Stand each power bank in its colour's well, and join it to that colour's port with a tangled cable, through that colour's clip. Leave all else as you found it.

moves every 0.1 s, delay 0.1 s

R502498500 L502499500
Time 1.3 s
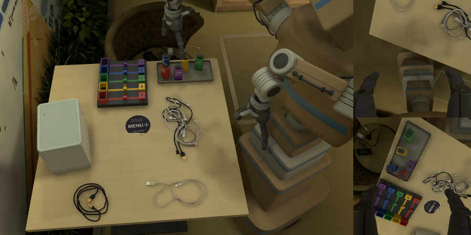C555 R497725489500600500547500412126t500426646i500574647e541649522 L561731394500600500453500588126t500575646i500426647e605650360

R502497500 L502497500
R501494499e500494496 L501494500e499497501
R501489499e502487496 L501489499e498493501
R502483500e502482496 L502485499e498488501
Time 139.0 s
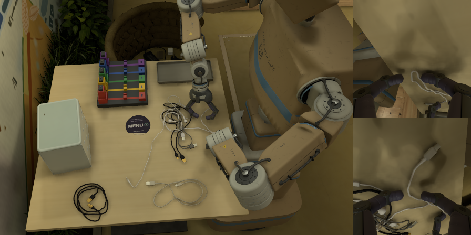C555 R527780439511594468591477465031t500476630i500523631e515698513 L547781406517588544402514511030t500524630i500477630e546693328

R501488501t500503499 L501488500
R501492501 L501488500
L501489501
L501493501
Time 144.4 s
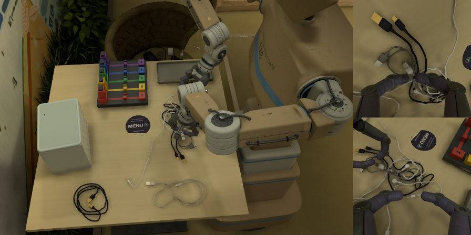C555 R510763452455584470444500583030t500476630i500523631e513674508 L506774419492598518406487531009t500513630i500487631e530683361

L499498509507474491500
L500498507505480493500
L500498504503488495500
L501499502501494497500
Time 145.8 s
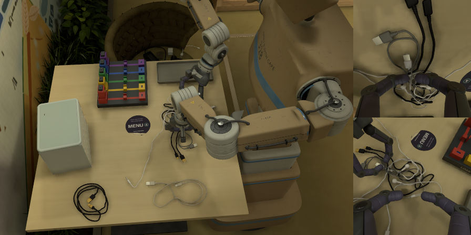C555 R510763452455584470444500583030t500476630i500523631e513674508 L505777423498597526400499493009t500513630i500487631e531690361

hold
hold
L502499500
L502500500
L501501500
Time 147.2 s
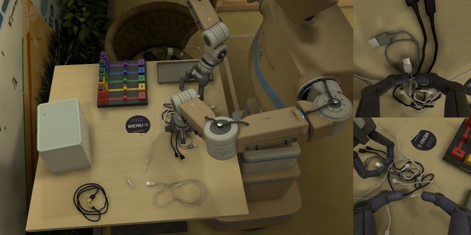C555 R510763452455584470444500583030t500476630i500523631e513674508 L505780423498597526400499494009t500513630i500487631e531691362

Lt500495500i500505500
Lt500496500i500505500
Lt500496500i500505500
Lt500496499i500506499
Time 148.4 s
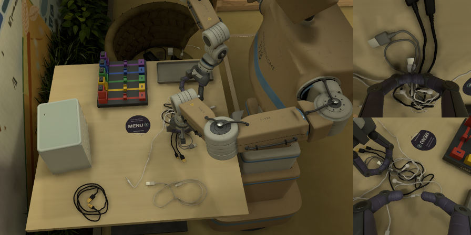C555 R510763452455584470444500583030t500476630i500523631e513674508 L505780423498597526400499493000t500505630i500494630e531691362

L501495500
L502492500
L502489500
L502487500
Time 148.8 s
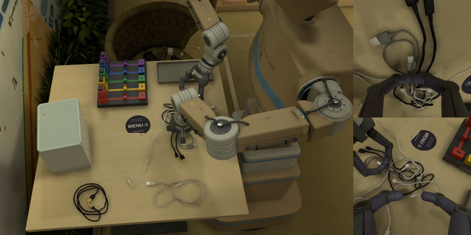C555 R510763452455584470444500583030t500476630i500523631e513674508 L505779423498597526400499493000t500505630i500494630e531690362

L501487500
L501487499
L502487498
L502487498
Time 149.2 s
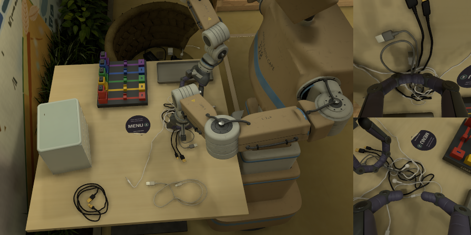C555 R510763452455584470444500583030t500476630i500523631e513674508 L505774423497597526400499493000t500505630i500494630e531687360

L501488498
L501490498
L501493498
L501495499
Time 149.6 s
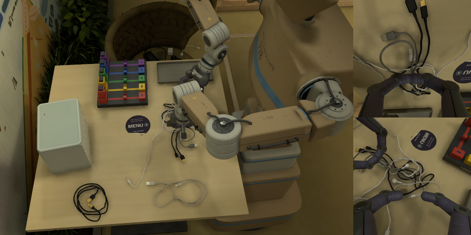C555 R510763452455584470444500583030t500476630i500523631e513674508 L505769422498597526400499493000t500505630i500494630e531685359

hold
hold
hold
hold
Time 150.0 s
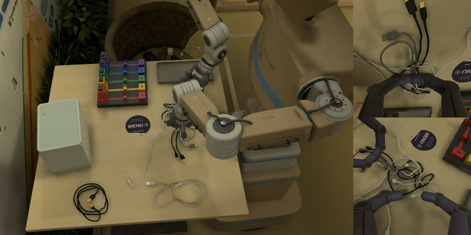C555 R510763452455584470444500583030t500476630i500523631e513674508 L505768422498597526400499493000t500505630i500494630e531684359

hold
hold
hold
L501497500
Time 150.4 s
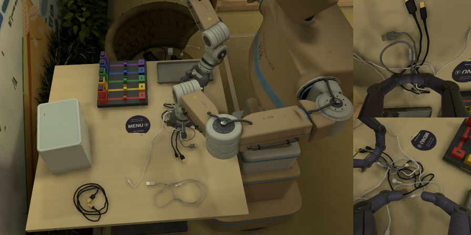C555 R510763452455584470444500583030t500476630i500523631e513674508 L505768422498597526400499493000t500505630i500494630e531684359

L501494500
L501491500
L501488501
L500487501
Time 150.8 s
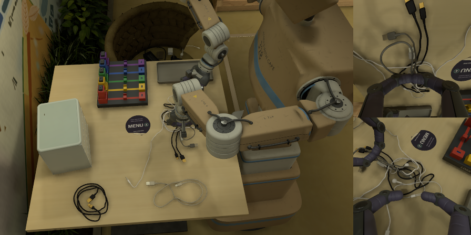C555 R510763452455584470444500583030t500476630i500523631e513674508 L505766422498597526400499493000t500505630i500494630e531683359

L500487500
L501488500
L501488501
L500490501
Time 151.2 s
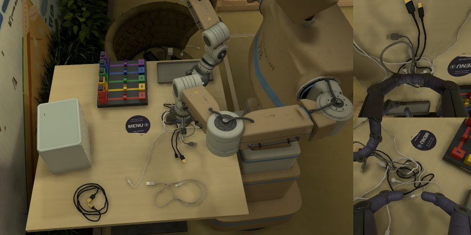C555 R510763452455584470444500583030t500476630i500523631e513674508 L505761422498597526400499493000t500505630i500494630e531680358

L500493501
L501496500
hold
hold
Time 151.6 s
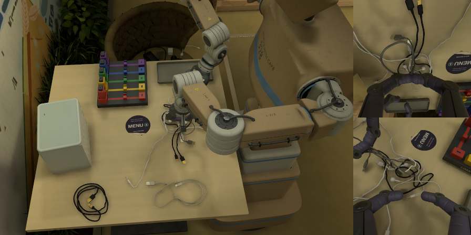C555 R510763452455584470444500583030t500476630i500523631e513674508 L505759423498597526400499494000t500505630i500494630e531678359

hold
hold
hold
hold
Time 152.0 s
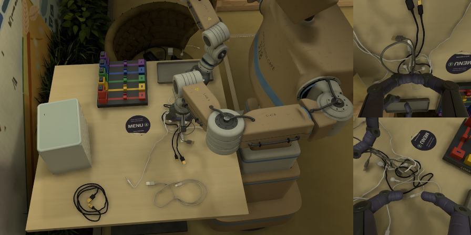C555 R510763452455584470444500583030t500476630i500523631e513674508 L505759423498597526400499493000t500505630i500494630e531678359

hold
hold
hold
hold
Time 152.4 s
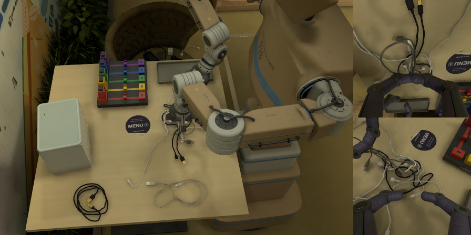C555 R510763452455584470444500583030t500476630i500523631e513674508 L505759423498597526400499493000t500505630i500494630e531678359

hold
hold
L501496501
L500493503
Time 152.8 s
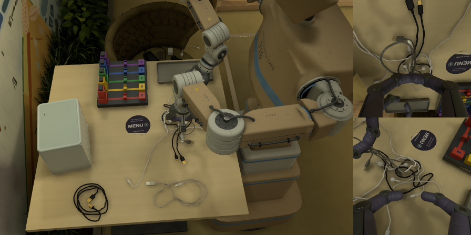C555 R510763452455584470444500583030t500476630i500523631e513674508 L505759423498597526400499493000t500505630i500494630e531678359

L500490504
L500488505
L499487507
L499487509
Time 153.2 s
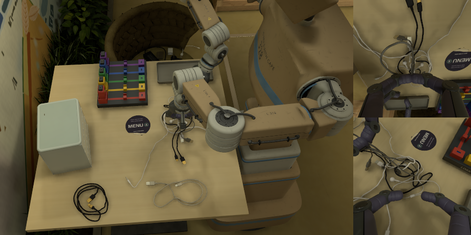C555 R510763452455584470444500583030t500476630i500523631e513674508 L504755424498597526400499493000t500505630i500494630e530676360

L500489510
L499490509
L499492507
L500494505
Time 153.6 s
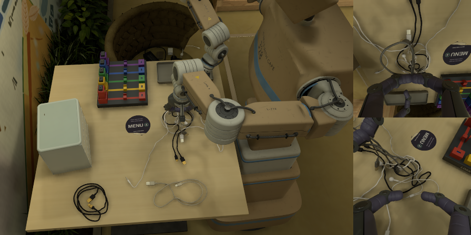C555 R510763452455584470444500583030t500476630i500523631e513674508 L503751428498597526400499493000t500505630i500494630e530673364

L501496503
hold
hold
hold
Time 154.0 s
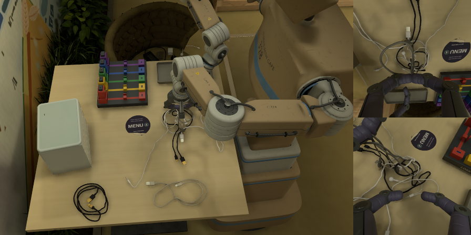C555 R510763452455584470444500583030t500476630i500523631e513674508 L503750430498597526400499493000t500505630i500494630e530673366

hold
hold
hold
hold
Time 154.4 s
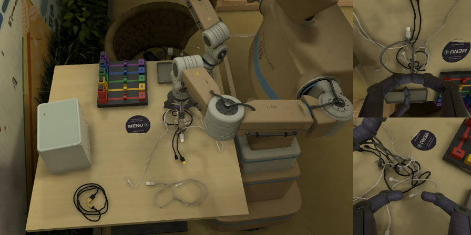C555 R510763452455584470444500583030t500476630i500523631e513674508 L503750430498597526400499493000t500505630i500494630e530673366

L498496500
L493493501
L487490503
L482488505
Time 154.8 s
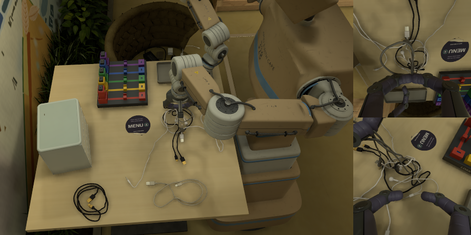C555 R510763452455584470444500583030t500476630i500523631e513674508 L501748430498597526400499493000t500505630i500494630e530672367

L479490506
L477493507
L477495508
L479496508
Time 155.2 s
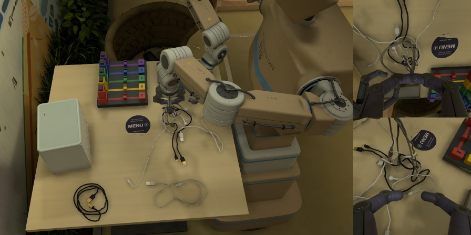C555 R510763452455584470444500583030t500476630i500523631e513674508 L492745433498597526400500494000t500505630i500494630e530669376

L483497506
L489497504
L495498502
hold
